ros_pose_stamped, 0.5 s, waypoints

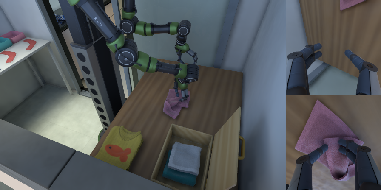R 435 56 29, 1 -1 -100, 84 -55 2, 26, tips 0 -22 146, 12 21 147, -12 21 146. L 413 274 138, 53 0 -85, -85 0 -53, 59, tips 0 39 146, 12 -38 147, -12 -37 147. Base. Camera 659 -713 813, -39 61 -69, 87 48 -7
right_pose: {position: {x: 0.4350, y: 0.0561, z: 0.0290}, orientation: {x: 0.880, y: 0.475, z: 0.003, w: 0.009}}
right_gripper: {position: 0.0261}
right_thumb: {thumb_x: 0.0000, thumb_y: -0.0221, thumb_z: 0.1456}
right_index: {index_x: 0.0115, index_y: 0.0214, index_z: 0.1467}
right_middle: {middle_x: -0.0115, middle_y: 0.0208, middle_z: 0.1465}
left_pose: {position: {x: 0.4132, y: 0.2737, z: 0.1380}, orientation: {x: -0.679, y: 0.681, z: -0.195, w: 0.192}}
left_gripper: {position: 0.0593}
left_thumb: {thumb_x: 0.0000, thumb_y: 0.0388, thumb_z: 0.1458}
left_index: {index_x: 0.0115, index_y: -0.0379, index_z: 0.1466}
left_middle: {middle_x: -0.0115, middle_y: -0.0374, middle_z: 0.1468}
base: {forward: 0.0000, left: 0.0000, turn_left: 0.000}

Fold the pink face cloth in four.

right_pose: {position: {x: 0.4349, y: 0.0561, z: 0.0275}, orientation: {x: 0.880, y: 0.475, z: 0.003, w: 0.009}}
right_gripper: {position: 0.0090}
right_thumb: {thumb_x: 0.0000, thumb_y: -0.0127, thumb_z: 0.1423}
right_index: {index_x: 0.0115, index_y: 0.0130, index_z: 0.1441}
right_middle: {middle_x: -0.0115, middle_y: 0.0135, middle_z: 0.1439}
left_pose: {position: {x: 0.4133, y: 0.2739, z: 0.1379}, orientation: {x: -0.679, y: 0.681, z: -0.195, w: 0.192}}
left_gripper: {position: 0.0598}
left_thumb: {thumb_x: 0.0000, thumb_y: 0.0386, thumb_z: 0.1458}
left_index: {index_x: 0.0115, index_y: -0.0383, index_z: 0.1467}
left_middle: {middle_x: -0.0115, middle_y: -0.0373, middle_z: 0.1469}
base: {forward: -0.0001, left: 0.0000, turn_left: 0.000}
